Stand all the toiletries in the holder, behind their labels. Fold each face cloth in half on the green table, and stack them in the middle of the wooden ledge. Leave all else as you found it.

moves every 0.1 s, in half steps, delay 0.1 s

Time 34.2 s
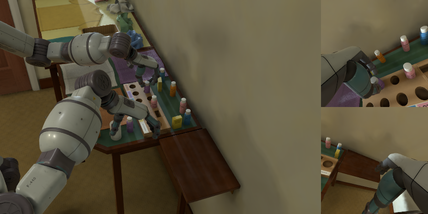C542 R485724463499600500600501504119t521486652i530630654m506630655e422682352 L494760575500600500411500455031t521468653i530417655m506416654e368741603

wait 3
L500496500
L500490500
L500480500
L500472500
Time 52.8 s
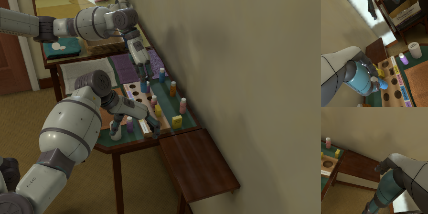C542 R485724463499600500600501504119t521486652i530630654m506630655e422682352 L486738557512599501448506585014t521461654i529426654m505426655e372722622

L483554509
L496556501
L500548500
L500538500
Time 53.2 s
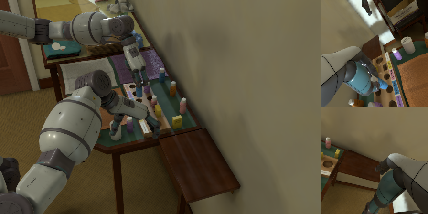C542 R485724463499600500600501504119t521486652i530630654m506630655e422682352 L484749558512599501449505586014t521461654i529426654m505426655e367726622

L500530500
L500520500
L500514500
hold
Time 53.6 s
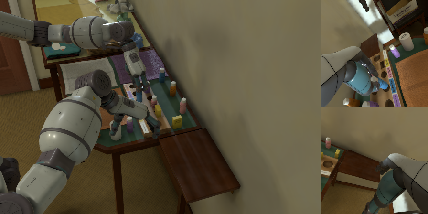C542 R485724463499600500600501504119t521486652i530630654m506630655e422682352 L484753558512599501448505586014t521461654i529426654m505426655e366727621

hold
L500500500
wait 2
L498500502
L497500505
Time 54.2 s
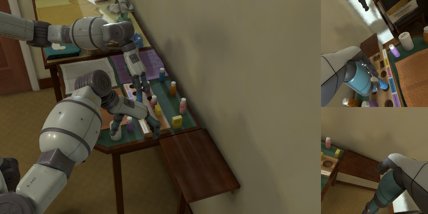C542 R485724463499600500600501504119t521486652i530630654m506630655e422682352 L484754558512599501448505586014t521461654i529426654m505426655e366728621

L497502505
L497502505
hold
L498502502
